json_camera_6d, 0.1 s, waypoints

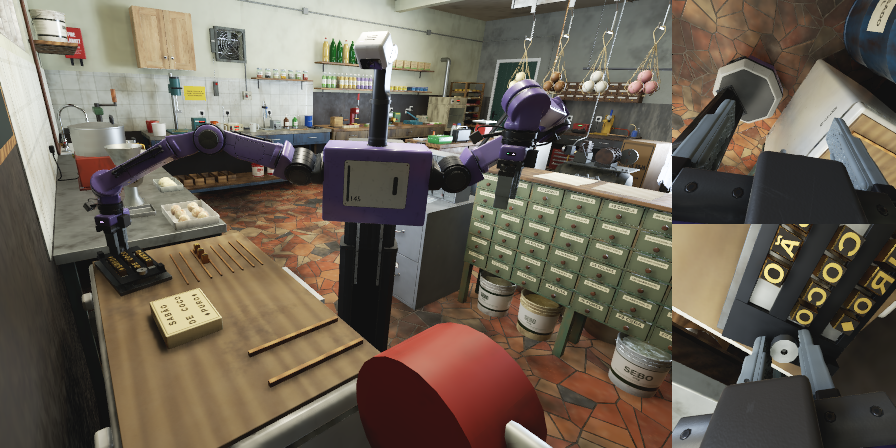R -696 77 1139, -3 93 35, -11 35 -93, 30. L 393 -60 823, -4 94 35, -57 27 -78, 94. Base. Camera 562, 3 -93 -36
{"right": {"position": [-0.696, 0.077, 1.139], "rotation": [0.994, 0.068, -0.090, -0.108, 0.348, -0.931], "gripper": 0.030}, "left": {"position": [0.393, -0.060, 0.823], "rotation": [0.824, 0.226, -0.520, -0.566, 0.270, -0.779], "gripper": 0.094}, "base": [0.000, 0.000, 0.000]}

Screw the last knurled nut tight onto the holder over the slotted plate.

{"right": {"position": [-0.695, 0.078, 1.140], "rotation": [0.992, 0.076, -0.100, -0.121, 0.348, -0.930], "gripper": 0.000}, "left": {"position": [0.393, -0.060, 0.824], "rotation": [0.824, 0.226, -0.520, -0.566, 0.270, -0.779], "gripper": 0.094}, "base": [0.000, 0.000, 0.000]}
